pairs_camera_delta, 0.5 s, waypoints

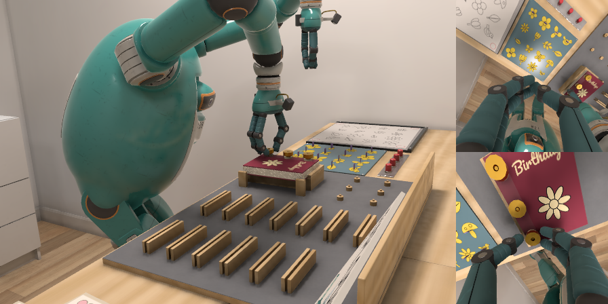R 104 -12 1126, 4 97 25, -79 18 -58, 26, tips 0 -22 145, 12 21 146, -12 21 147. L 233 -251 1259, 5 96 26, 1 26 -96, 0, tips 0 5 144, 12 -4 147, -12 -4 147. Base. Camera 375, -5 -96 -26

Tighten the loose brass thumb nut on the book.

R: position x=+0 y=+0 z=+0 rotation rx=-1.0 ry=-22.6 rz=-5.9 index index_x=+0 index_y=+0 index_z=+0 middle middle_x=+0 middle_y=-1 middle_z=+0 | L: position x=+0 y=+0 z=+0 thumb thumb_x=+0 thumb_y=-1 thumb_z=-1 index index_x=+0 index_y=+3 index_z=-1 middle middle_x=+0 middle_y=+3 middle_z=-1
